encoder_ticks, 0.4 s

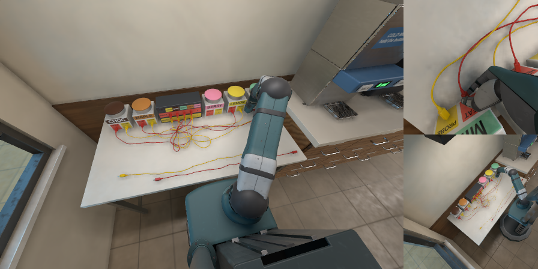R joints 29 52 79 27 -136, 635 -364 34, 40 -71 -58, 0 64 -77, 1, tips 18 36 124, 17 58 126, 7 45 63. Torso joints 612. Base. Head -12 55. Camera 10 158 733, 56 -12 -82, -21 -98 0
2383,2641,2950,2354,504,1,18,36,124,17,58,126,7,45,63,612,0,0,2048,1911,2673

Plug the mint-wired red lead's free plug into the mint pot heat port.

2380,2664,2899,2400,487,0,19,60,114,20,32,114,7,46,63,612,0,0,2048,1912,2672
